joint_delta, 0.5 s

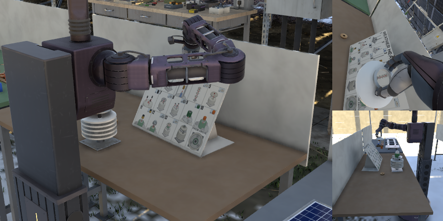R joints 92 49 -75 119 83 -68 24, 463 -64 324, 4 2 -100, 67 74 4, 49, tips 13 5 105, 20 67 105, 5 67 105, -8 35 47, -18 35 43. Torso joints 755. Base. Camera -744 -1152 791, 66 66 -36, 70 -71 -1

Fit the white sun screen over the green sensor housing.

R493348493580458499586485t500512499i499494499m500494499r500499501l500500500 B500500500
